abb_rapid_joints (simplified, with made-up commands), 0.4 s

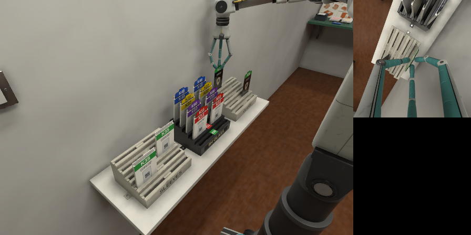R joints 93 63 -107 87 93 -79 24, 566 -487 244, -6 0 -100, 100 -1 -6, 15, tips 0 -13 200, 13 8 199, -12 7 199. Torso joints 474. Base. Camera 65 448 698, 51 -61 -60, -76 -65 0
MoveAbsJ [93.4,62.9,-107.1,87.4,93.1,-78.8,24.2], v10, fine, tool0;
g_MoveTo 15.1;
Set_thumb [0.0,-13.0,199.5];
Set_index [12.8,7.6,199.1];
Set_middle [-12.1,6.9,199.3];
Set_torso [473.6];
Set_base [0.0,0.0,0.0];

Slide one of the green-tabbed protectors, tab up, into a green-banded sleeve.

MoveAbsJ [93.1,64.7,-107.0,90.0,91.8,-77.1,25.2], v30, fine, tool0;
g_MoveTo 2.3;
Set_thumb [0.0,-4.8,199.5];
Set_index [9.0,5.1,199.1];
Set_middle [-5.9,3.8,199.3];
Set_base [0.1,0.0,0.0];
